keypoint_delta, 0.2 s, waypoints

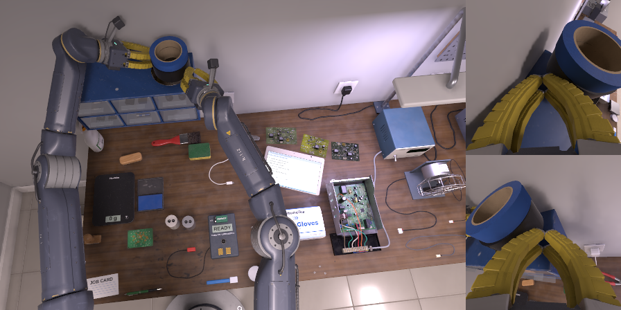R -129 828 610, -39 41 83, 85 51 15, 0. L -253 824 672, 77 56 32, 55 -32 -77, 0. Camera 1312, 0 93 38, 100 0 0

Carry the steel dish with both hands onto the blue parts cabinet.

R489501500498498500498498501 L511500498503498494498501501
